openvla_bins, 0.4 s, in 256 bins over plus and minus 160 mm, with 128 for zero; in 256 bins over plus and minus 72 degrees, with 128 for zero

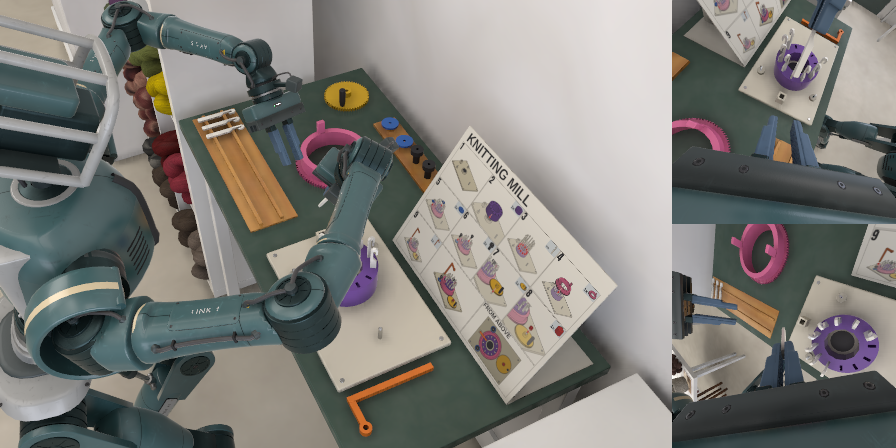R -6 -56 1302, -27 21 94, 78 62 9, 4. L -89 -135 1415, 35 91 22, -78 41 -47, 20. Base. Camera 1143, 0 -67 -74

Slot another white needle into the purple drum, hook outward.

154 147 104 120 110 53 0 88 99 186 135 89 114 46 128 128 128
